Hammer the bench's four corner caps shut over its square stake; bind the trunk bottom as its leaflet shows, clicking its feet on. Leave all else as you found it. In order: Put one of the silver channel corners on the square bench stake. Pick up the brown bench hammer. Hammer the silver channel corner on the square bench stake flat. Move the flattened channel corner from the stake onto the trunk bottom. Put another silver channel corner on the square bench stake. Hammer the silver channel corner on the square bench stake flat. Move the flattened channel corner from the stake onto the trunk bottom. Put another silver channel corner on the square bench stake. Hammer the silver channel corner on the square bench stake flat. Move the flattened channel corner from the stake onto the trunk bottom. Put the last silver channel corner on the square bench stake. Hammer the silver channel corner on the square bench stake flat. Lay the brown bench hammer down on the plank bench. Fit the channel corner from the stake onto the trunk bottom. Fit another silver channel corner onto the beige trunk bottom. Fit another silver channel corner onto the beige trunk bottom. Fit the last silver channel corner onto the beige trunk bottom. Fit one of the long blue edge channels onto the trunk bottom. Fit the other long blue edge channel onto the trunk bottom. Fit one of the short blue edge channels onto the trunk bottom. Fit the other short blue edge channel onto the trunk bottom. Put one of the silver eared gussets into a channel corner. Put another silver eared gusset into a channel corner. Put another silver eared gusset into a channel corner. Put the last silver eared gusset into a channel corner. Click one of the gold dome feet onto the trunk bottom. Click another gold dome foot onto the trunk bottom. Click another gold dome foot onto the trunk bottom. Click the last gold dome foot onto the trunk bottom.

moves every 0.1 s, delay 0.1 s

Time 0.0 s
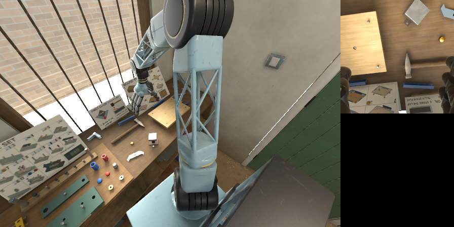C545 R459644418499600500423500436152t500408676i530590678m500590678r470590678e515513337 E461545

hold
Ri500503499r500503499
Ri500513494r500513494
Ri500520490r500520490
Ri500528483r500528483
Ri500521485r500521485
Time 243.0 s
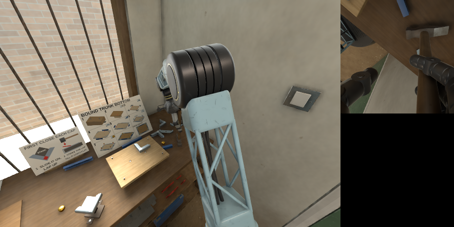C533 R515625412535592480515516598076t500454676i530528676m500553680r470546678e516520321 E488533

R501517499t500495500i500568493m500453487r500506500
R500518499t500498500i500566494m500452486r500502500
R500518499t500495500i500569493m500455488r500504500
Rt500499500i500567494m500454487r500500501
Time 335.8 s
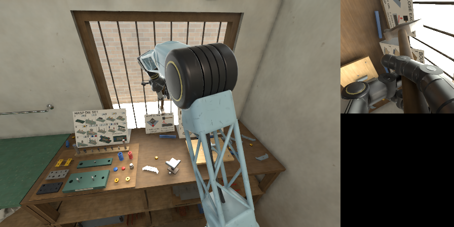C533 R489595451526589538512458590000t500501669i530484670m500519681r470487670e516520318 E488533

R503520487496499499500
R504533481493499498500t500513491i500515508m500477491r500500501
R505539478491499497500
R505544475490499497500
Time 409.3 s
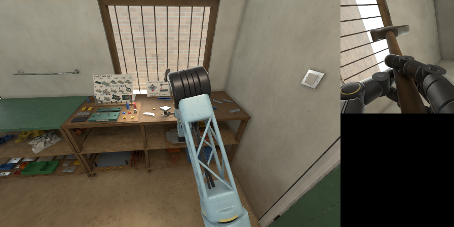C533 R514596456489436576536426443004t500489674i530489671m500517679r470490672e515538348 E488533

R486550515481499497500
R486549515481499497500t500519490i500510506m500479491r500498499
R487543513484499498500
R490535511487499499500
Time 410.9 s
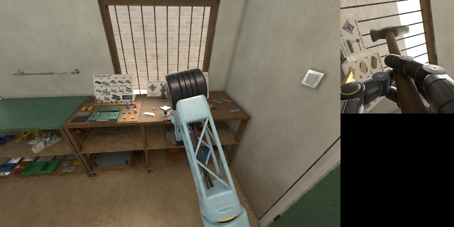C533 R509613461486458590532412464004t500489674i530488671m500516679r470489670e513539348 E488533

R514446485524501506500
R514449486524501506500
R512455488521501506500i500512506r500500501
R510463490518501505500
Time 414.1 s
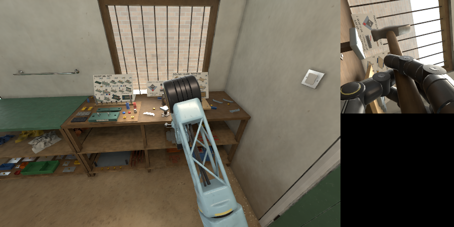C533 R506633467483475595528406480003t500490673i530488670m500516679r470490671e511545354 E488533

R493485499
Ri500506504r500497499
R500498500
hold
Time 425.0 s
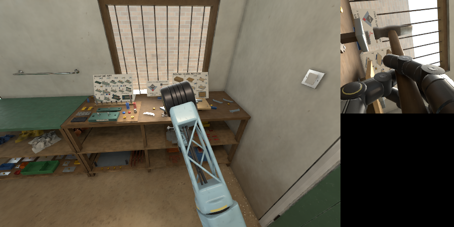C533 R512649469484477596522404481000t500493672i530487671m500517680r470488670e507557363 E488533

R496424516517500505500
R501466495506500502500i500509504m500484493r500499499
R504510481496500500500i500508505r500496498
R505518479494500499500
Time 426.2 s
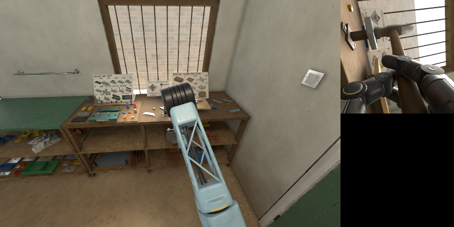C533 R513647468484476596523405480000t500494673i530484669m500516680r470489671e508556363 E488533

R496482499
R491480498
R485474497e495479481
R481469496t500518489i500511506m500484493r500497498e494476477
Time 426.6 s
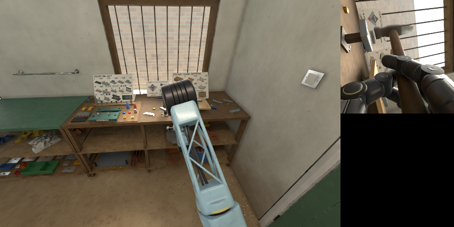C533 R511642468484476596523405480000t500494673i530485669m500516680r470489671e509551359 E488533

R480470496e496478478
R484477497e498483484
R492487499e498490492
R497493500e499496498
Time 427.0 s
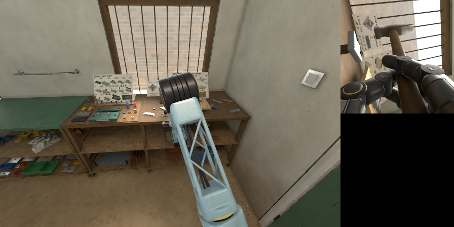C533 R503630466484476596523405480000t500494672i530485669m500516680r470488670e508542349 E488533

Re499500501
hold
hold
hold
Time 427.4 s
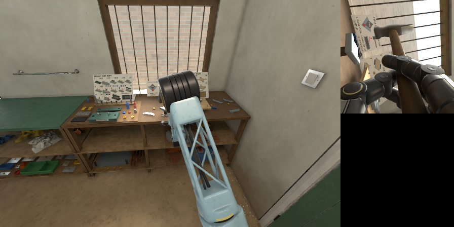C533 R503629466484476596523405480000t500494672i530485669m500516680r470488670e508542349 E488533

R503490497506500503500
R506480494509500503500i500512507m500484494r500497499
R510469490513500504500
R512461488516500505500
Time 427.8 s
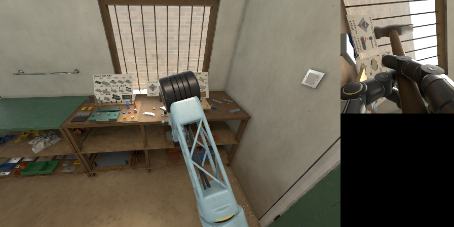C533 R504624464484471594524406475000t500494672i530485670m500516680r470488670e509541348 E488533

R515452486520500506500
R517445484523500507500
R517443483524500507500
R517445484524500507500e505494499
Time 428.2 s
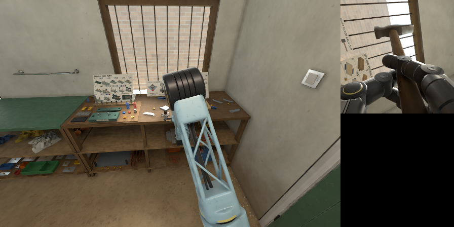C533 R510607459486451586529415456000t500494672i530485670m500516680r470488670e512538347 E488533

R514452486521501506500t500519488e503496499
R511461489518501505500e503496500
R509471492514500504500e502498501
R506483496510500503500e501500503
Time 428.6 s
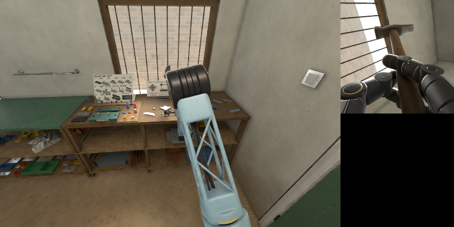C533 R516588452491431572533430437000t500494672i530485670m500516680r470487670e514536345 E488533

R500509508501500501500
R494542521490499499500
R490590537475499496500
R489628544464499494500
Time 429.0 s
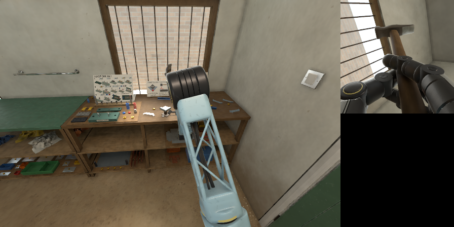C533 R516591455490431572534430437000t500494672i530486670m500516680r470487670e514539348 E488533

R492656537457499492500e485541536
R495653523458500492500e485540531
R494557521484500497500e492516512
R493447528514500504500t500515491i500503501m500479490r500503502e503488493
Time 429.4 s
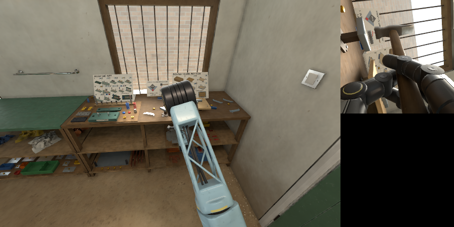C533 R512650470484480597524404484000t500495672i530486671m500518681r470487670e508556363 E488533

R496425517517500505500e506475484
R502467495506500503500t500515492i500508504m500482492r500499500
R504509481497500500500
R505517479495500500500i500510506r500496498
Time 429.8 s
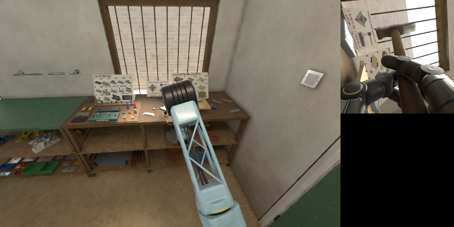C533 R511636475484472595526406476000t500495671i530484669m500517680r470490672e509552360 E488533

R504515484496500500500
R502517492
R501517498i500511506r500496497
R501516499
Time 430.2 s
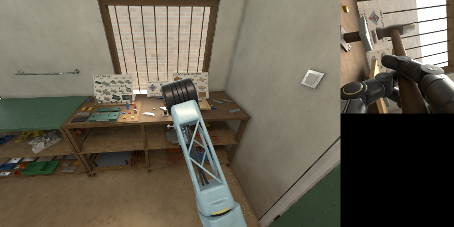C533 R512643470484479596524404483000t500495671i530484669m500517680r470489671e509551359 E488533

R500509500
hold
R500493500i500512507r500498500
R499488500502500502500
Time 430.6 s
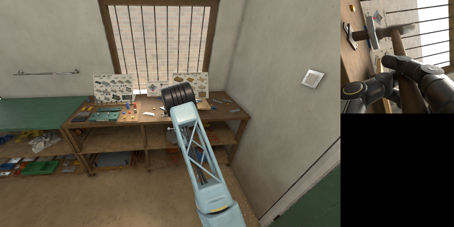C533 R513648469484479596524404483000t500495671i530484669m500517680r470488669e509555362 E488533

R495482499
R490479498t500516491i500512507m500483493r500496498
R484473497
R481469496
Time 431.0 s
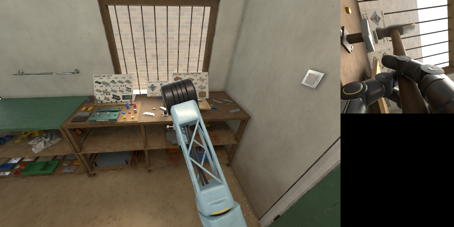C533 R511642469484479596524404483000t500495671i530485669m500517680r470489671e509550358 E488533

R480470496
R484475497
R491485499i500513507r500496498
hold
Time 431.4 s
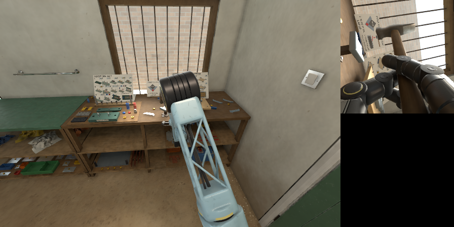C533 R503630467484479596524404483000t500495671i530485670m500517680r470488670e508541349 E488533

hold
hold
R503490496506500503500e498499499
R506480493510500504500e499497498
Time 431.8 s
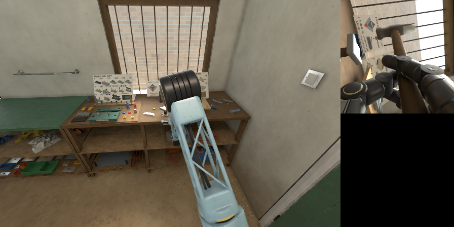C533 R502630467484479596524404483000t500495671i530485670m500517680r470487670e508541348 E488533

R510469488514500504500i500514507r500496497e502495498
R513463486517500505500e504495499
R515453483521499507500e506494499
R516445481523499508500e507493498
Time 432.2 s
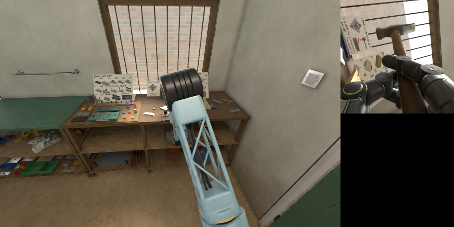C533 R507616462485464592528409469000t500495671i530485670m500517680r470486668e511538346 E488533

R517443480524499507500t500517490i500515508r500498499e507493498
R517446480524500507500e507494499
R515453483522500506500e506496500
R512460486518500506500e504497500
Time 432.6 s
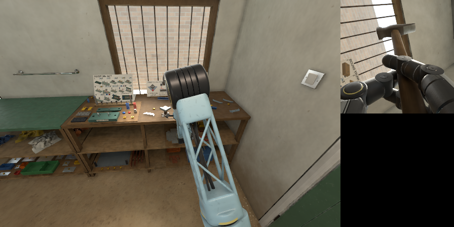C533 R513597454487442580534421449000t500495671i530485670m500517681r470486668e513535344 E488533

R508471490514500505500
R505483496510500504500
R501511509500500501500
R495545524488499499500
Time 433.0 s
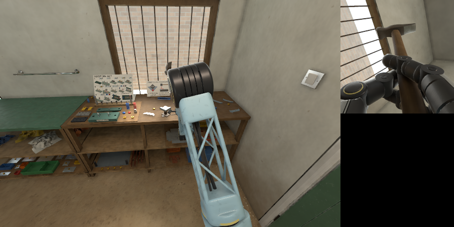C533 R517584450491428569538433436000t500496671i530485670m500518681r470486668e515535344 E488533

R490594538473499496500
R489633544462499494500
R492660535456499492500e484541537
R495647522460500492500e485538531
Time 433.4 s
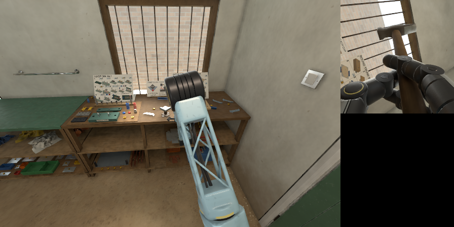C533 R513619464486456589534414462000t500496671i530486671m500518681r470486668e512545354 E488533

R494545522488500498500e494512511
R493441528515500505500t500513493i500503501m500476490r500505504e504486492
R496428515e506477484
R501471493506500502500t500514492i500510505m500482493r500501502e502483488
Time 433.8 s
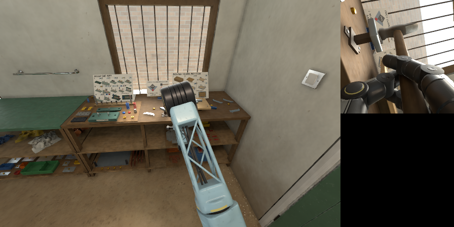C533 R511643475484478596529406483000t500496671i530483669m500518681r470487669e509554361 E488533

R504512480497499500500t500514492i500511506r500496498e501490493
R506517479495499500500i500512507r500493496e501491494
R505514484497500500500
R502517493i500513507
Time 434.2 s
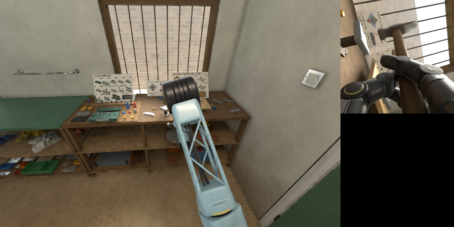C533 R512639470483480597529405485000t500497671i530483668m500517680r470489671e510548357 E488533

R500518499
R501515500
R500508500i500514508
R500502500502500502500
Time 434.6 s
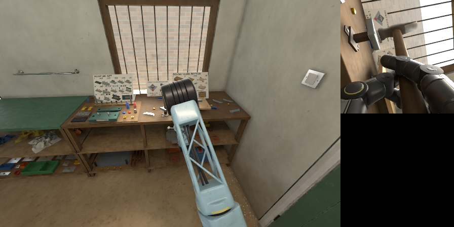C533 R513647468484482597527405487000t500497671i530483668m500517680r470488670e509552360 E488533

R500493500
R499487500i500515508r500496497
R495482499
R491478498
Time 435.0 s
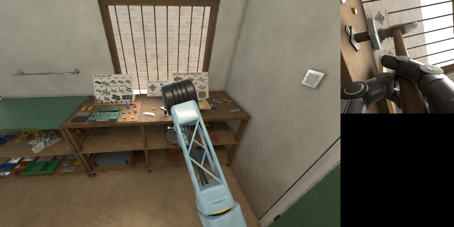C533 R512645468484483597528405488000t500497671i530483669m500517681r470487669e509550358 E488533

R486473497
R483469496t500515491i500516509m500483493
R483470496
R487475498
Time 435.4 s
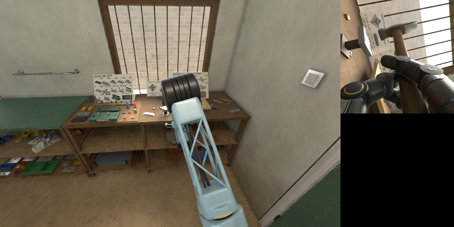C533 R506635466484483597528405488000t500497671i530484669m500517681r470486668e510541349 E488533

R493486499
hold
hold
Ri500517509r500496498
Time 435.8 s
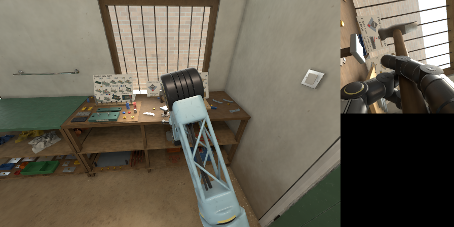C533 R504630466484483597528405488000t500497671i530484669m500517681r470486668e510539346 E488533

hold
R500495500e497497500
R500489500e497491500
R500482500e498485501
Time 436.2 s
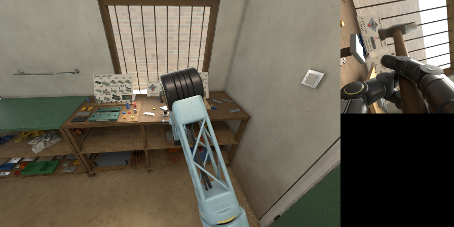C533 R504630466484483597527405488000t500497671i530484670m500517681r470485668e509538346 E488534

R500478500e500481500
R500476500t500516490i500518509e501480498
R500478500e500482499
R501483501e499484502
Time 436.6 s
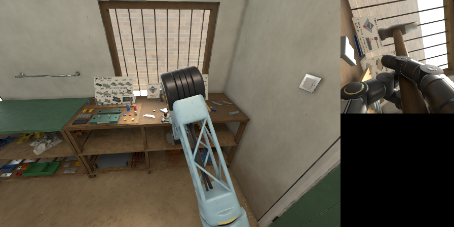C533 R504627466484483597528405488000t500497671i530484670m500518681r470485668e510537345 E488533

R500485501e498485503
R500484500e498485503
R500482500i500519509r500496497e499484502
R500483500e499484503
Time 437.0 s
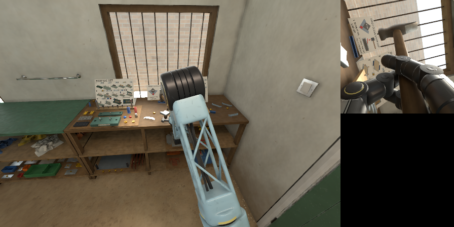C533 R504628466484483597527405488000t500497671i530484670m500518681r470485668e510537345 E488533

R500482500e499483502
R500482500e498484503
R500483500i500520510r500497499e498485503
R500484500e498485503
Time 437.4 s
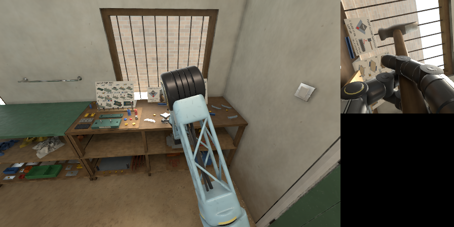C533 R504628466484483597527405488000t500497671i530484670m500518681r470484667e510537345 E488533

R500483500e498485502
R501483500e498485502
R501484500e499485503
R500484500t500517489e499485503
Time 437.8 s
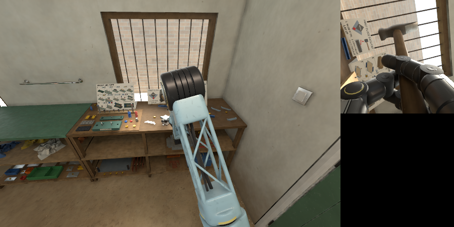C533 R504628466484483597527405488000t500497671i530484670m500518681r470485667e510538345 E488533

R500483500e498484503
R500482500e498484503
R500482500e498484503
R500482500i500521510e499483502
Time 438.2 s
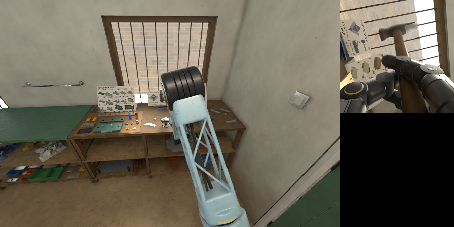C533 R504628466484483597527405488000t500497671i530484670m500518681r470485667e510537345 E488533

R500481500e499483502
R500484500e498485504
R500489501e496488507
R500495500e495495508
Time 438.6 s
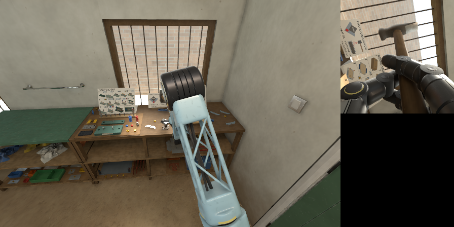C533 R504629466484483597528405488000t500497671i530484670m500518681r470485667e509538346 E488533

hold
hold
Ri500522511m500483494r500496498
hold
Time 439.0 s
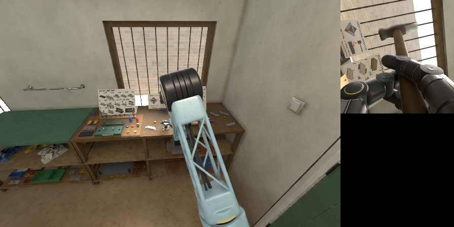C533 R504630466484483597527405488000t500497671i530484670m500518681r470485667e509539346 E488533

R499497503
R494494513500498503500
R487489524497497504500
R481483534493497503500
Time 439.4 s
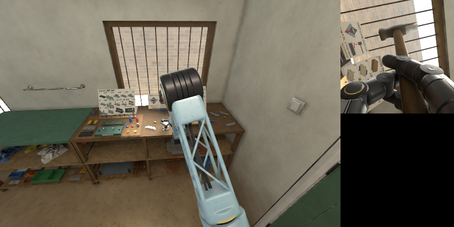C533 R501629471482486597529405492000t500497671i530485671m500518681r470484667e510538346 E488533

R477478540491496500500
R476473541490496497500
R478470538489497495500t500518488m500482493r500498499
R481467532489497494500
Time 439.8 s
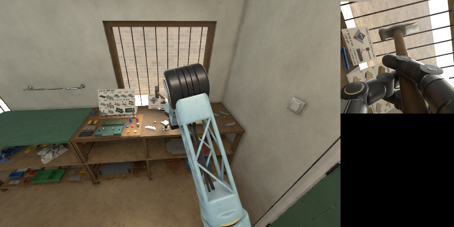C533 R491620487477503597524403509000t500497671i530485671m500518681r470484667e513533341 E488533

R485466527488498493500
R492465522488499492500
R496465516488501492500
R502465510488502493500
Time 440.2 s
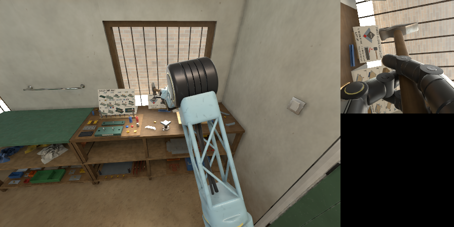C533 R487609497477522595512404526000t500497671i530485671m500518681r470484667e515530336 E488533

R507465505488503493500
R514465500488505493500
R511467494488506493500
R494473486488504494500
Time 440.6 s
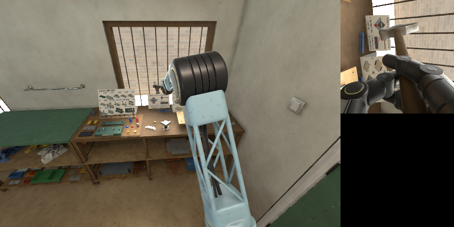C533 R491595498488546588501411547000t500497671i530485671m500518681r470484667e517525329 E488533

R473478478489501494500e491495487
R453482468489497494500e488495487
R442484459489496493500e483495484
R439485449487496493500
